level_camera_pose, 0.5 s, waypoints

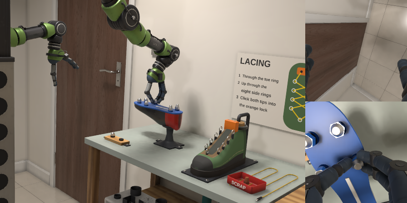R 33 327 1720, 3 100 1, 85 -3 53, 8, tips 0 -14 144, 12 9 145, -12 14 146. L -424 250 1856, 33 85 41, -53 53 -66, 126, tips 0 75 145, 12 -74 147, -12 -74 147. Base. Camera 1287, 1 19 98, 100 -6 0
R508582680503600501585497553008t500500500i500500500m500500500 L394563714533585541447553434126t500500500i500500500m500500500 B500500500

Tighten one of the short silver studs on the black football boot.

R508582680501600500579499439000t500508497i500497499m500492497
